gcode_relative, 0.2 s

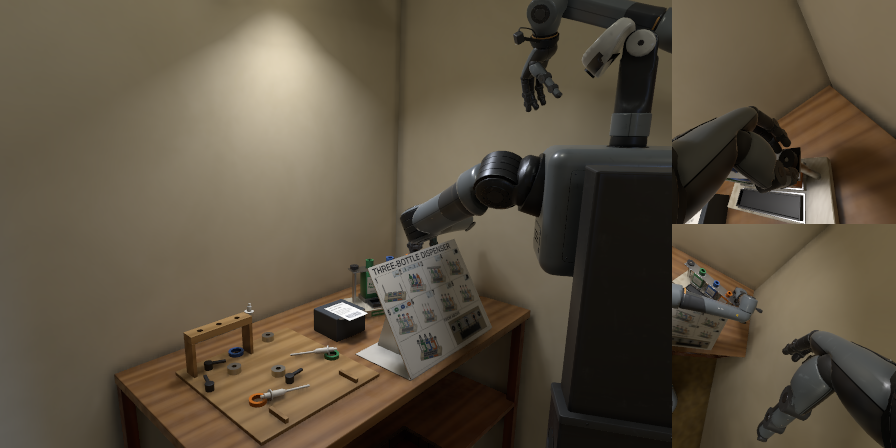R 386 117 691, -7 -39 -92, 89 39 -23, 96, tips 17 -13 122, 29 106 123, 6 107 125, -18 107 121. L 655 440 167, 0 0 -100, -40 -92 0, 33, tips 16 -22 124, 26 -71 125, 6 -72 125, -13 -41 67. Base. Camera -967 267 653, 93 29 -23, 29 -96 -1

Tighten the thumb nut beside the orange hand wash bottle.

T2 G91 G1 X-1.1 Y-0.5 Z1.3 A0.4 B-0.3 C17.3 S32.5
